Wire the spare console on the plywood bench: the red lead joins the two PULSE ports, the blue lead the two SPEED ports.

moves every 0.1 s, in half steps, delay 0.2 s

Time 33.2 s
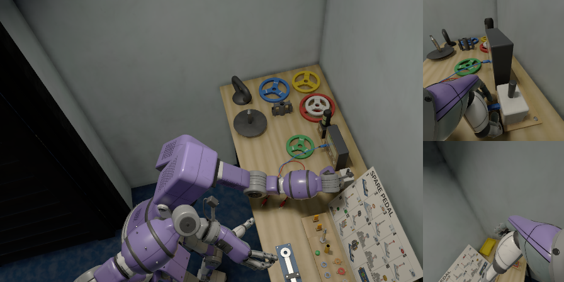C556 R494775353569562538542507410096t515488623i521606624m504606625r487607622e387764321 L579918466544590499531483407014t517474607i517433607m506457570r490460563e491881449

L484476501506498495500
L472464501509500492500
L460464501509512489500e455544524
L457474500508526488500
L465488499505532490500
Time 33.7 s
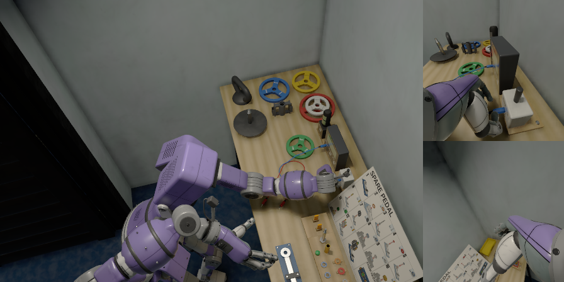C556 R494775353569562538542507410096t515488623i521606624m504606625r487607622e387763321 L574912466550587502527486405014t517473607i517433607m506457574r490460566e485887452

L472500498502534493500
L476506497500536494500
L477506499500538494500
L477504499499536493500
L476506500499536493500
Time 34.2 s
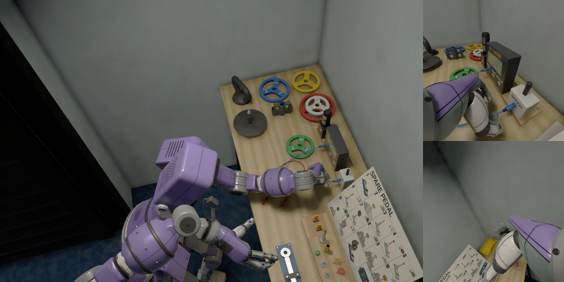C556 R494775353569562538542507410096t515488623i521606624m504606625r487607622e387764321 L566911465554583488498487401014t517473607i517433607m506457574r490460566e473896460

L477506499500536494500e452510551
L477506499500538494500
L477504499499538493500
L477504499497536494500
L477506499500536494500
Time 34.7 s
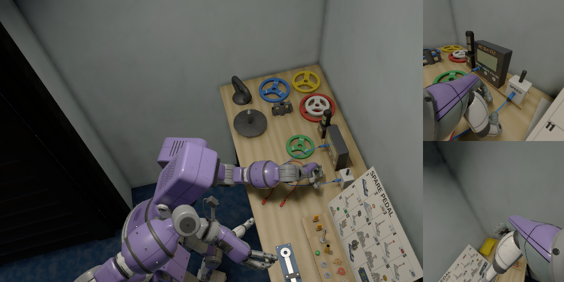C556 R494775353569562538543507410096t515488623i521606624m504606625r487607622e387764321 L560912464552580470463489408014t517473607i517433607m506457574r490460566e459900472

L477506499500536494500
L477506499499536493500
L478504496499538493500
L479504497497536494500
L480504499497536494500
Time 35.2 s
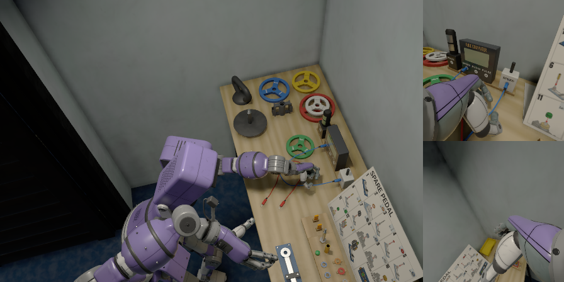C556 R494775353569562538543507410096t515488623i521606624m504606625r487607622e387764321 L553913463541577451430492429014t517473607i517433607m506457574r490460566e445897488

L479506500496536496500
L477506499497538497500e485458561
L479506497496536498500e492454560
L480506496493536498500e498452552
L480506496493538498500e503452548
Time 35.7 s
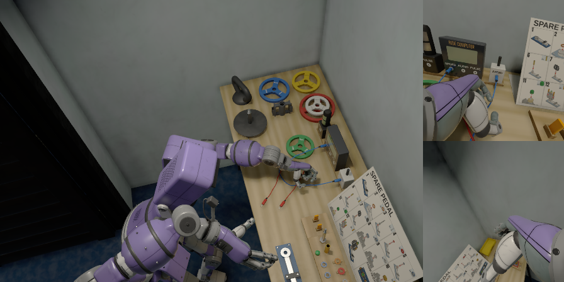C556 R494775353569562538542507410096t515488623i521606624m504606625r487607622e387764321 L547914462527575439412494454014t517473607i517433607m506457574r490460566e441890500

L480506499493538498500e508454542
L480508499494536500500
L482504498494536500500
L480506496493536501500
L480504496493536498500
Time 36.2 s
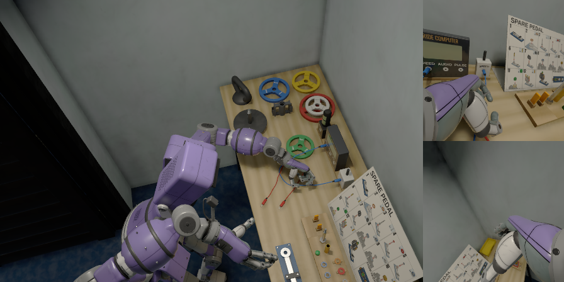C556 R494775353569562538542507410096t515488623i521606624m504606625r487607622e387764321 L541916461505571430401494487014t517473607i517433607m506457574r490460566e442878511

L479506495493538498500
L481504493493538498500
L481504493493538498500
L482504495493538498500
L482504495495536497500
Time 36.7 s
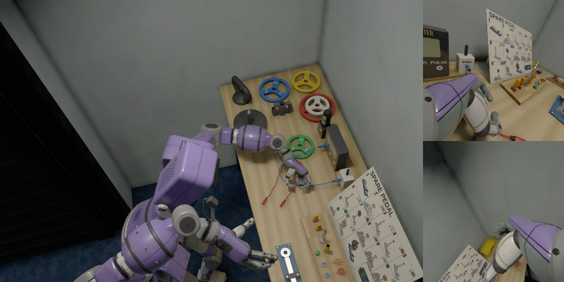C556 R494775353569562537542507410096t515488623i521606624m504606625r487607622e387764321 L535917459481566428402495522014t517473607i517433607m506457574r490460566e447878511

L481506493496536498500
L481506493494536500500
L482504495494534500500
L485504495496528498500
L489504497497520500500
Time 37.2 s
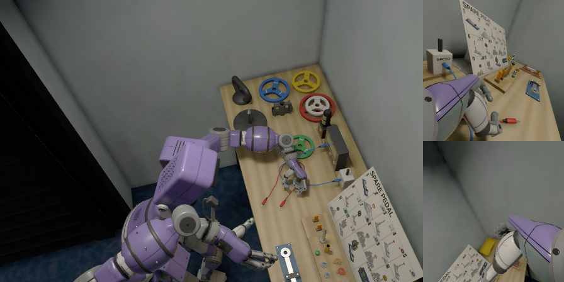C556 R494775353569562537542507410096t515488623i521606624m504606625r487607622e387764321 L528918458456562435417499556014t517473607i517433607m506457574r490460566e457880505

L496502498500510500500
L500500500500504500500
hold
hold
hold
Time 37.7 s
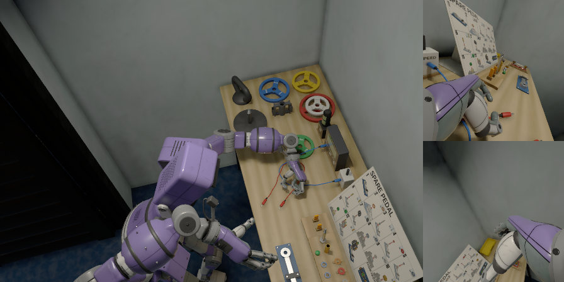C556 R494775353569562537542507410096t515488623i521606624m504606625r487607622e387764321 L526919457450562439423500564014t517473607i517433607m506457574r490460566e461880504

L495502491506498495500
L489506485515498489500
L485510481521498484500
L483512478524496481500
L480514475524496481500
L483512475522498483500
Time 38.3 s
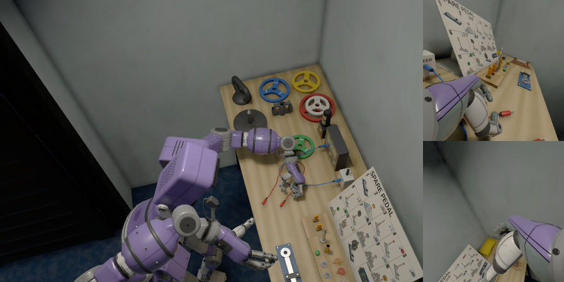C556 R494775353569562538542507410096t515488623i521606624m504606625r487607622e387764321 L525920455455570445422500563014t517473607i517433607m506457574r490460566e456880506

L486510478521498484500
L485512481516498485500
L487518482513498488500
L489522485510500491500
L492522488504500496500
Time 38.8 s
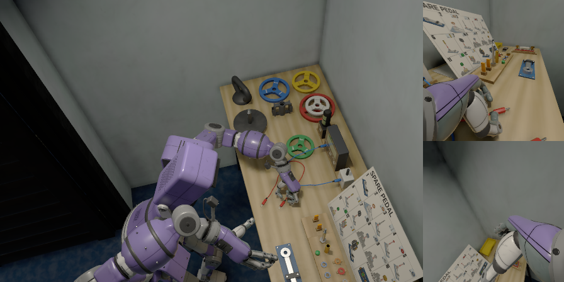C556 R494775353569562538542507410096t515488623i521606624m504606625r487607622e387764321 L520925449470587461421500561014t517473607i517433607m506457574r490460566e448878511

L495520494
L497514497
hold
hold
hold
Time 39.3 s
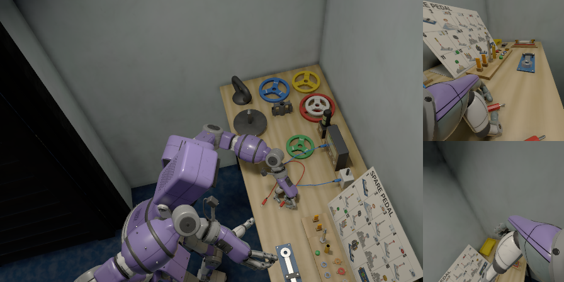C556 R494775353569562538542507410096t515488623i521606624m504606625r487607622e387764321 L519929447473589464420500561014t517473606i517433607m506457574r490460566e447879510

hold
Lt500496500i500505500
hold
Lt500496500
Lt500497500i501505500
Li501505500
Lt500498500i501505500
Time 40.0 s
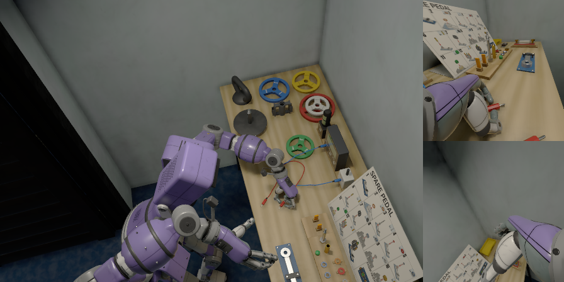C556 R494775353569562538542507410096t515488623i521606624m504606625r487607622e387764321 L519930447473589464420500561007t518469606i518438608m506457574r490460566e447879510

Lt499497500i500505500
Li500505500
Lt499500500i500501500
Lt500498498i500503498m500500499
Lt500494497i501506496m500500497r500500497
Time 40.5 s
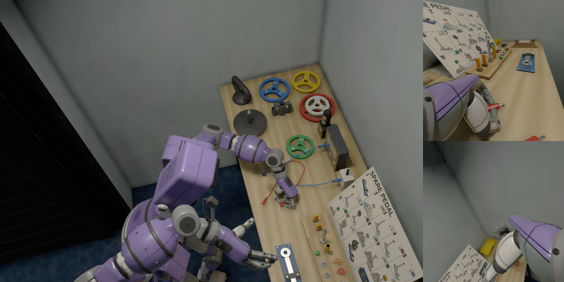C556 R494775353569562538542507410096t515488623i521606624m504606625r487607622e387764321 L519930447473589464420500561002t518467607i518443608m506457574r490460566e447879510

Lt501491496i502508495
L500494503t501496498i501505497m500500497r500500497
L501478504500498500500t500497499i500504499m500500497r500500497
L504468510500490500500i500504499m500500497
L507468520500480500500m500500497r500500497
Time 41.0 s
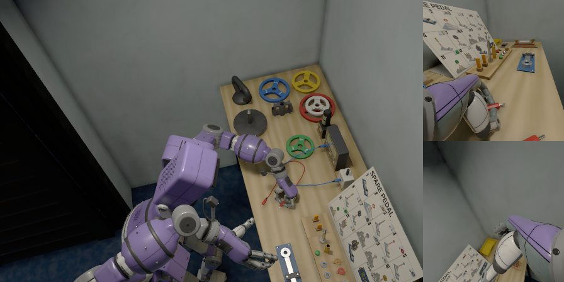C556 R494775353569562538542507410096t515488623i521606624m504606625r487607622e387764321 L519929447473589464420500560001t518466606i519444607m506457570r490460562e447879510

L511472530500472500500m500500497r500499497
L515476538500468500500
L518478541500464500500m500500497r500499498
L518476541500464500500
L515476540501464499500
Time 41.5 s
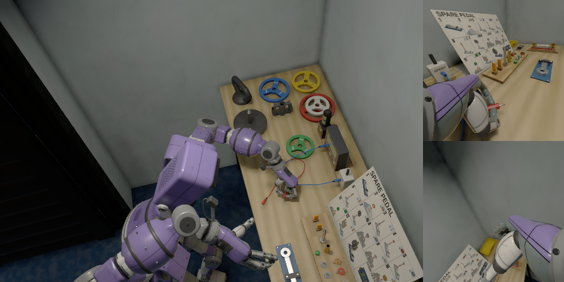C556 R494775353569562538542507410096t515488623i521606624m504606625r487607622e387764321 L522921454482589459408500540001t518466606i518444608m507457566r490459558e442874514

L515476540503462500500m500499499r500499499
L515478540501464501500i501505497
L515480540500464500500
L516486542500462500500
L517492543501462499500
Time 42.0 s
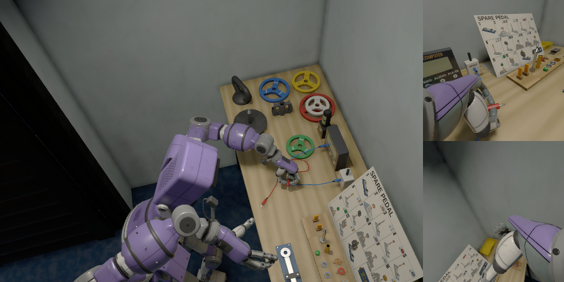C556 R494775353569562538542507410096t515488623i521606624m504606625r487607622e387764321 L527914466497589455400500507001t518466606i519444608m507456563r490458557e435872516

L519496545501464499500
L517498543500464500500t501496498
L517500543501464501500t501497499r500499499
L517500543503464500500t501496498
L520500544501464499500t500497499i501504498
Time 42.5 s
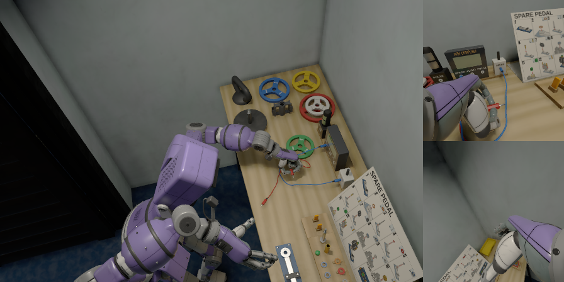C556 R494775353569562538542507410096t515488623i521606624m504606625r487607622e387764321 L532913478513589457404500471001t518466606i519444608m507456563r490457556e431877513

L520500544500462500500t500496498i501505497
L517500543501462501500t500495497i501506497
L517502543501462501500t500494497i501507496m500499499
L517502543501464499500t501493497i502508496
L519500542501464499500t501494497i502507496
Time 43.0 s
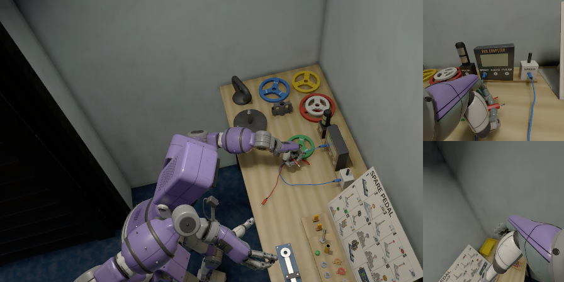C556 R494775353569562537542507410096t515488623i521606624m504606625r487607622e387764321 L539913491527590466422500437001t518466606i519444608m507455563r490457556e433885506

L520500544501464501500t501495498i501506497
L520500544501464501500t500494497
L519500545501462501500t500497498i500504498
L519500545500462500500t501496498i501505498
L520502544501462499500t501497498i501504498
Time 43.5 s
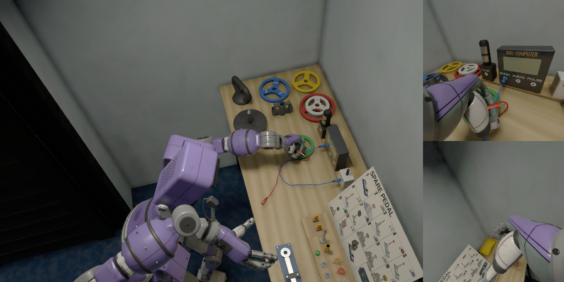C556 R494775353569562537542507410096t515488623i521606624m504606625r487607622e387764321 L544913503536590476445500417001t518466606i519444608m507455562r490457556e438889502

L520504541503464500500t501496498i501505497
L519506542501464501500
L520510544500462500500e543498485
L520510544500462500500m500500501
L520508541501464501500
